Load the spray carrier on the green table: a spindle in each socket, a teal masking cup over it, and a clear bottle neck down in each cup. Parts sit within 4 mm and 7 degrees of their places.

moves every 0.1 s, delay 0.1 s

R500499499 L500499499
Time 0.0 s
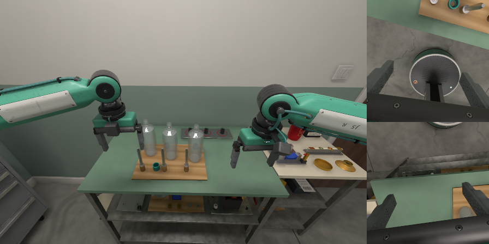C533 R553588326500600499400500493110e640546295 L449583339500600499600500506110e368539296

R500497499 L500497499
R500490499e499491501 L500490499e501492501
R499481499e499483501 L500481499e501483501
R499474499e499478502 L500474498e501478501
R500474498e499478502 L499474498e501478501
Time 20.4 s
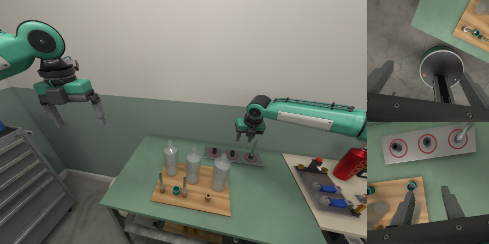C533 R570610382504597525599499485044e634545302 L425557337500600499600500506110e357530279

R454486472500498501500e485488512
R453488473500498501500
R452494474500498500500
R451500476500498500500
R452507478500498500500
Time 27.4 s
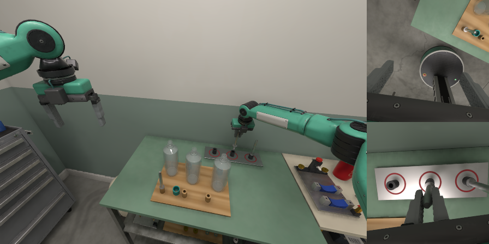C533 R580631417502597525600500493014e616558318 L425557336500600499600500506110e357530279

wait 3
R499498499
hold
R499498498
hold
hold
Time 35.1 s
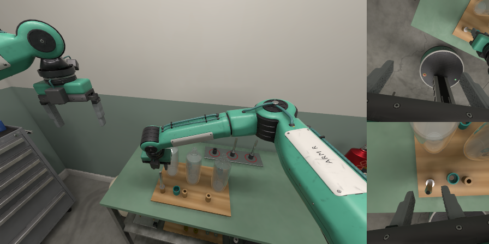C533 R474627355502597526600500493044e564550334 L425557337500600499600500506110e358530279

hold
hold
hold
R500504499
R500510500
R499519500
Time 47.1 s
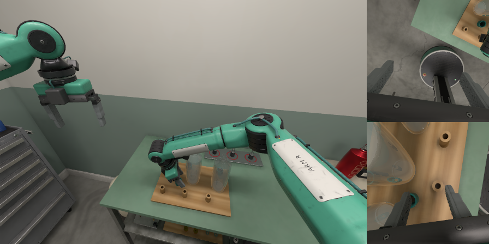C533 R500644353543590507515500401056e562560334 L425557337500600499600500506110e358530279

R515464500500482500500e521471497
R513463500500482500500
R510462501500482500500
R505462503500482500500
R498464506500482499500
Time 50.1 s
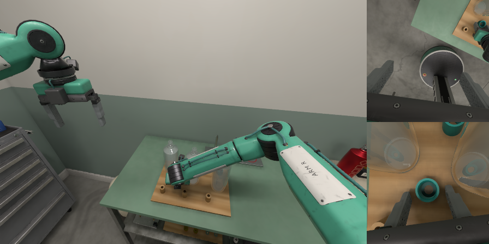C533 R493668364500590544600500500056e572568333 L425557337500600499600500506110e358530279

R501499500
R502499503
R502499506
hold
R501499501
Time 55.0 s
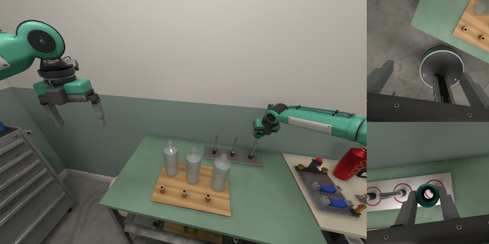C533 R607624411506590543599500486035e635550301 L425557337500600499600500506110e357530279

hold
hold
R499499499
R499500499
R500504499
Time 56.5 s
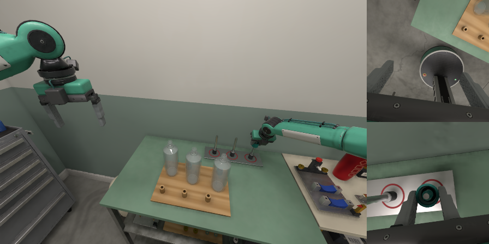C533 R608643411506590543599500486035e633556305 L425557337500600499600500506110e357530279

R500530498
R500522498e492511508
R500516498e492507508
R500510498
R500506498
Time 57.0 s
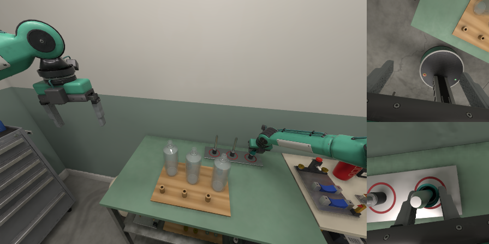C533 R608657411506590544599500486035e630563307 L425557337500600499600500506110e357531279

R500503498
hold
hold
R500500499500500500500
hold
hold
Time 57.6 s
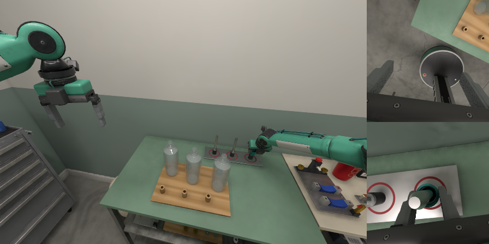C533 R608658411506589544599500486035e630564308 L425557337500600499600500506110e357531279

hold
R500499499
hold
hold
hold
R500499499500500500519
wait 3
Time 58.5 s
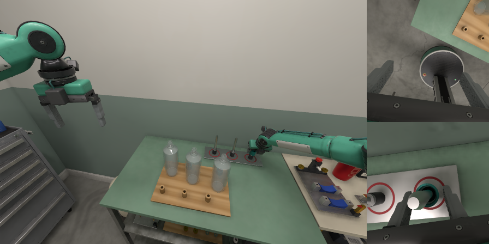C533 R608658411506590544599500486054e630564308 L425557337500600499600500506110e357531279

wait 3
R499495499
R499490498
R499481496
R498471492501500500500
R496465483505500499500
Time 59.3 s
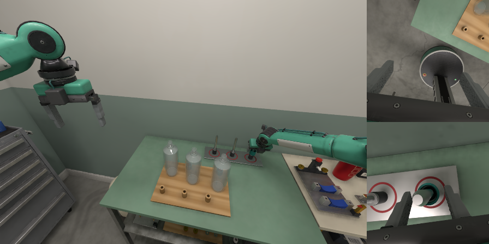C533 R607654411506590544599500486054e631562306 L425557337500600499600500506110e357531279

R494463472509499499500
R494467463513498498500
R496471459516497498500
R496479456517496498500e530502454
R495485455518496499500
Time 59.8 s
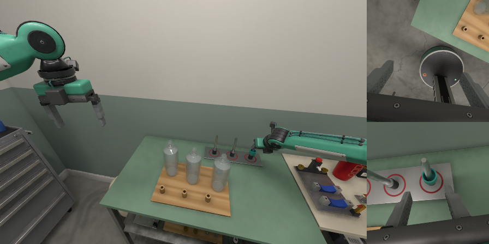C533 R605637397507580559599500488054e645556289 L425557337500600499600500506110e357531279

R491491454518495499500
R488497454518494499500
R482500457517493499500
R477503459517493499500
R472505463517493499500
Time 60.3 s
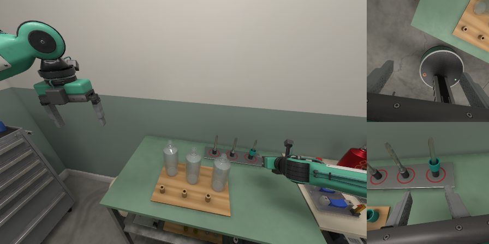C533 R600633374502557582600500498054e657562266 L425557337500600499600500506110e357531280

R469507465517492500500
R465507467517491501500
R464507469516490501500
R462507471516490502500e494515516
R462507472516489503500e492517519
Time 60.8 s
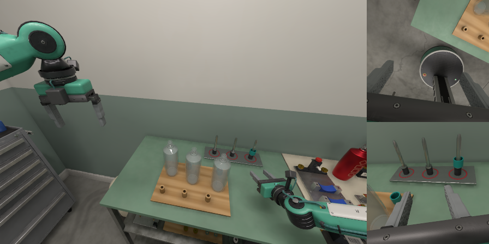C533 R584637356488530595599500512054e657569263 L425557337500600499600500506110e357531280

R461507474515489503500e489521522
R460508474514489503500e487525523
R461508476512490503500e486525523
R465508479508493502500e485524521
R472507484505496501500e486520519
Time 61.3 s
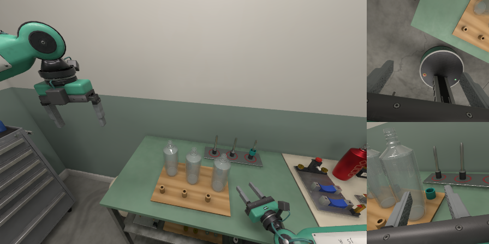C533 R564641342469505595595500531054e652580273 L425557337500600499600500506110e357531280

R479505490
R488503495
R495501498
hold
hold
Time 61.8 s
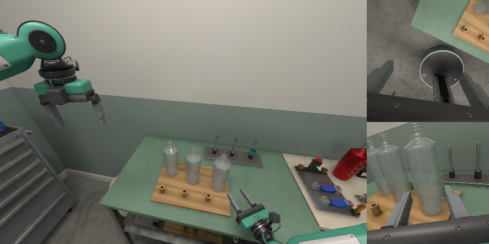C533 R554644337466500594594500534054e647587279 L425557337500600499600500506110e358531279

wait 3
R499499500
hold
hold
R500499499500500500540
R500499499500500500540
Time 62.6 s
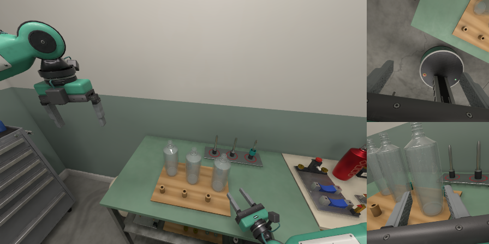C533 R554644338466500594594500534054e647587280 L425557337500600499600500506110e357531280

R500499499500500500540
R500500499500500500529
hold
hold
hold
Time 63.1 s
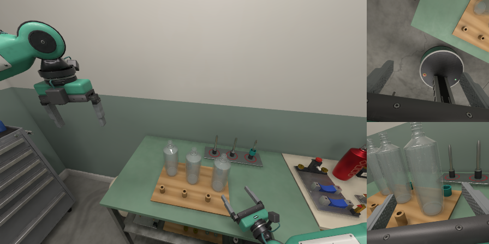C533 R554644338466501594594500534108e647587280 L425557337500600499600500506110e357531280

R498498502
R495498509
R491497518
R487497527
R484497535e485502523
R483498541e482502526
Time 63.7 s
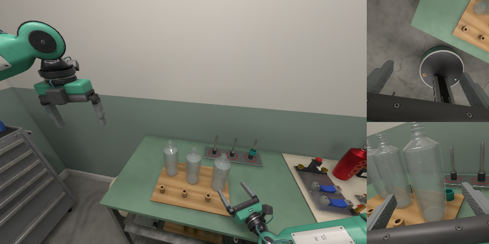C533 R551643345466500594594500534108e645588284 L425557337500600499600500506110e357531280

R485498541e482501525
R487499536e484501521
R490499527
R493499518
R496499509
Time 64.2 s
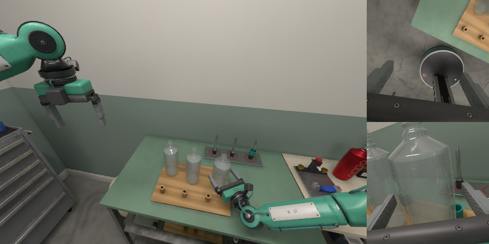C533 R543643364466500594594500534108e637589294 L425557337500600499600500506110e358531279

R499499503
hold
hold
hold
hold
R500499499500500500460
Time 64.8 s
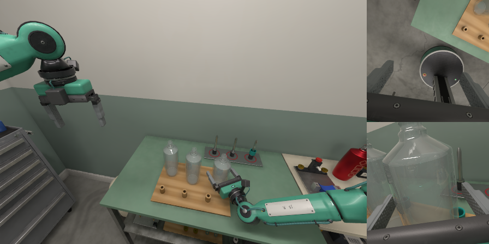C533 R542643367466500594594500534108e635589296 L425557337500600499600500506110e357531279

R500499499500500500460
R500499499500500500470
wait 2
R500498499
R500492499
R501483500500500501500
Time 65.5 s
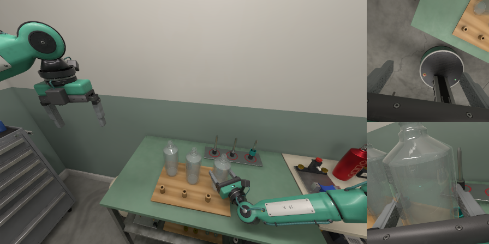C533 R542643367466501594594500534081e635589296 L425557337500600499600500506110e357531279

R503472506500501503500
R506464512499502506500e506483499
R510459520496505514500e506481500
R513458525494508521500
R514460526493510526500
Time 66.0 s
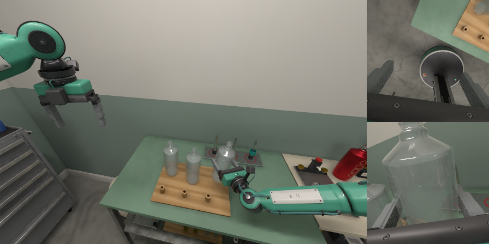C533 R546628374471501596595515528081e639582294 L425557337500600499600500506110e357531279

R515463524493510528500
R516465523494510530500
R515468522496509530500
R515469522497508531500e499495503
R516470521497508531500e500495502
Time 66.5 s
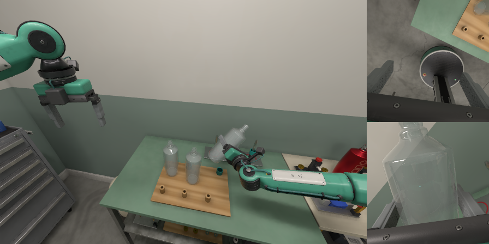C533 R553611387488501599577564509081e640579294 L425557337500600499600500506110e357531279

R517470520498507531500e499499501
R517473519498506531500
R518474519499506531500
R519474519500506531500
R520477518501505531500e500500500
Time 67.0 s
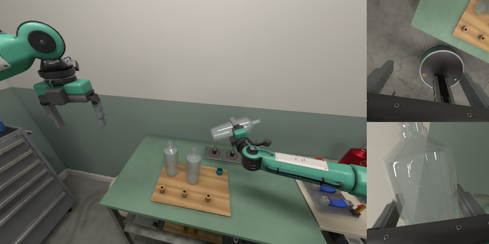C533 R562597398499502600530595498081e641579293 L425557337500600499600500506110e357531279

R521478517501504531500e501499499
R523480515502504531500e501501498
R524482515502504532500
R525484514502504531500
R526486513503504531500
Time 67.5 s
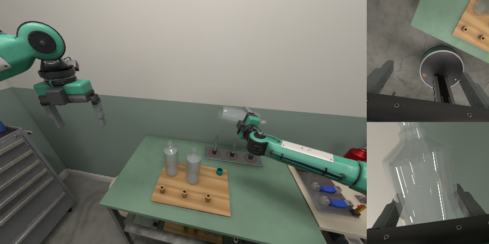C533 R574588408507501600473596500081e641579292 L425557337500600499600500506110e357531279

R527489511503503532500
R528492511504502532500
R528495509504502531500e502505495
R527499508504502531500
R526502506504502531500
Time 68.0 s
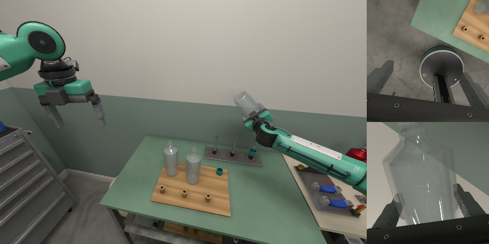C533 R588585414511501599425566508081e643583288 L425557337500600499600500506110e357531279

R526507505504501532500
R526511504505501531500
R526515503505501530500
R523521501504501526500e500515491
R520524500503500520500
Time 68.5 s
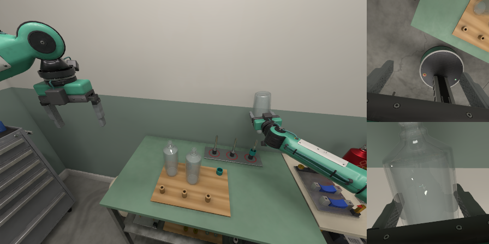C533 R602591418513500599402515513081e644590283 L425557337500600499600500506110e357531279

R515522499502500511500
R508516498501500505500
R503507498
hold
hold
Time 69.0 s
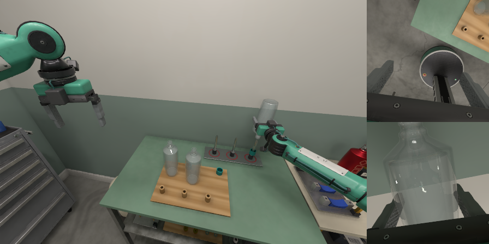C533 R608601418514500599401499514081e644595280 L425557337500600499600500506110e357531279

hold
hold
R498496498
hold
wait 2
R500501498
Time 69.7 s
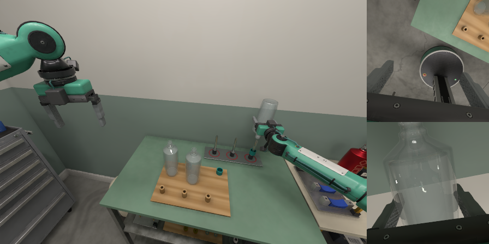C533 R607600418514500599401500514081e644595280 L425557337500600499600500506110e357531279

R500504498
R500507498
R500507498
R499508499
R499510499
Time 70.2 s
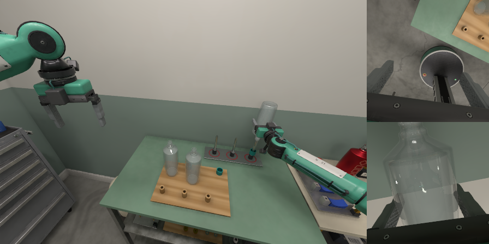C533 R608604417514500599401500514081e643597279 L425557337500600499600500506110e357531279

R499517499
R500523498e494511501
R500527498500500500500e493512501
R500528498e492514501
R499525499e491515501
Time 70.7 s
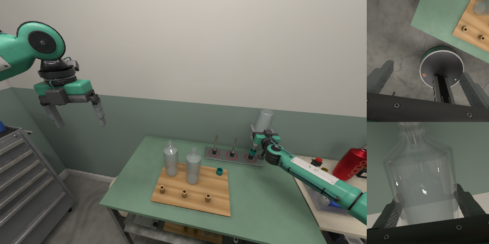C533 R608616417514500599401500514081e641602279 L425557337500600499600500506110e357531279

R499522499e492513501
R499516498
R499514498
R499511498
R499511499
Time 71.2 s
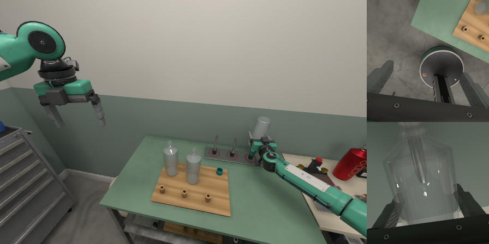C533 R607627417514500599401500514081e638608278 L425557337500600499600500506110e357531279

R499509499
R500506499
R500502498
hold
hold
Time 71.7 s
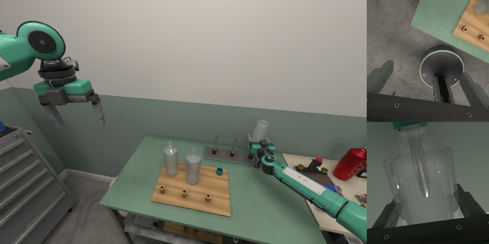C533 R607631417514500599401499514081e636610278 L425557337500600499600500506110e357531279

hold
hold
R499500499
R499501499
R499498499
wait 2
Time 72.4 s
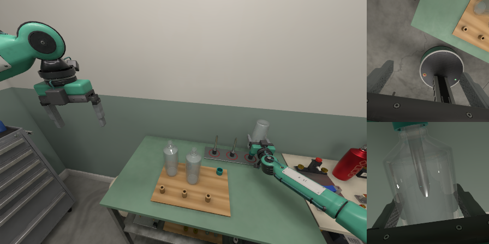C533 R607631417514500599401500514081e636611278 L425557337500600499600500506110e357531279

hold
hold
hold
R500498499500500500514
hold
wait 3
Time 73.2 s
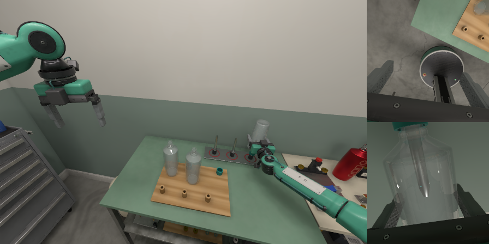C533 R607631417514500599401500514082e636611278 L425557337500600499600500506110e357531279

hold
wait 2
R499499497
R498498491
R497496483
R497493473
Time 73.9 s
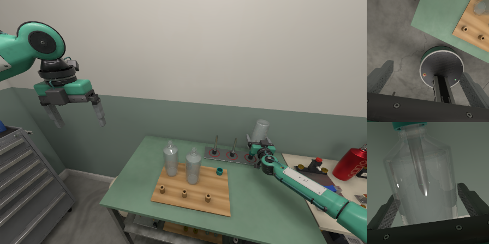C533 R607631416514500599401500514095e637610277 L425557337500600499600500506110e357531279

R494491465500500499500
R487492463495498491500
R480494465490497482500e519474490
R479497473487495475500e515471498
R481500480486494472500e511474503
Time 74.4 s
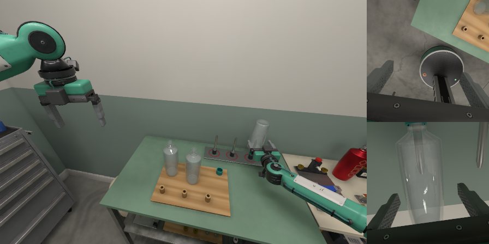C533 R602628400512506599401513511095e646603269 L425557337500600499600500506110e357531280

R483500485486493471500
R484501486486492471500
R483500486486491472500
R483501487487491472500
R481501488487490472500
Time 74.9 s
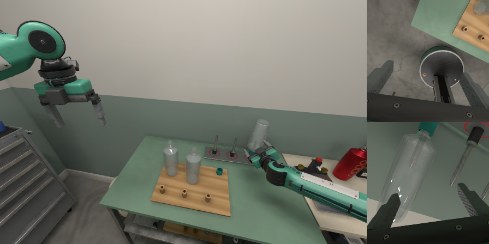C533 R593628391507526596421560489095e650591270 L425557337500600499600500506110e357531279

R481502490487489472500
R480503491487487473500
R480504492487487473500e495489517
R480504493487486473500
R480504494488485474500
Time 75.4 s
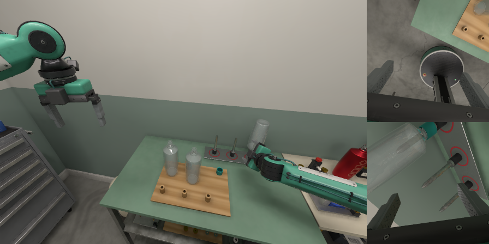C533 R583630386505545589463584459095e649585276 L425557337500600499600500506110e357531279

R480506495488484475500
R480507495488483475500
R480508496487483475500
R480509497487482476500
R480510497488481477500
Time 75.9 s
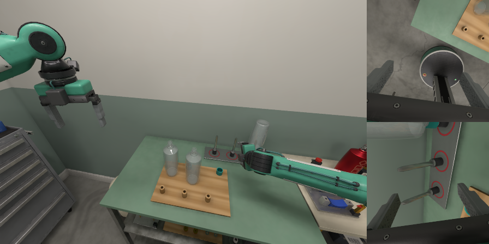C533 R573634384505562578517577438095e645581286 L425558337500600499600500506110e357531279

R481511497488480478500
R483512497487479478500e484491524
R484513498487479479500e482490525
R484515498487478480500e483490523
R484516497487477481500
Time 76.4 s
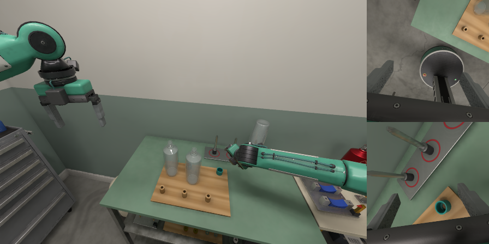C533 R564641383507576564566545439095e637577298 L425557337500600499600500506110e357531279

R485517497487476482500
R486518498487476484500
R486521498488478486500
R487521499490481489500
R489520499493488493500
